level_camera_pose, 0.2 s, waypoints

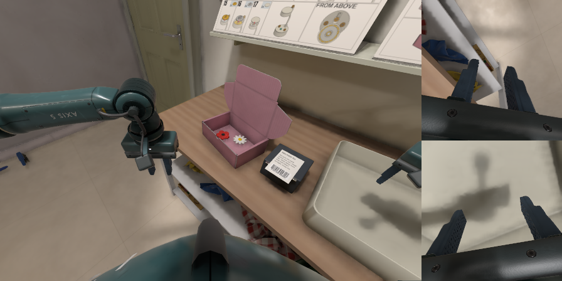R 441 328 178, 18 98 10, -50 0 87, 74. L -136 347 256, -2 100 0, -100 -2 0, 35. Base. Head 0 43. Camera 468, 0 68 73, 100 0 0
R610582295518598510450500587074 L466587314498600500400498500035 B500500500 E500500

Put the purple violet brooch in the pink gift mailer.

R626582288521597511453501588077 L466587314498600500400498500036
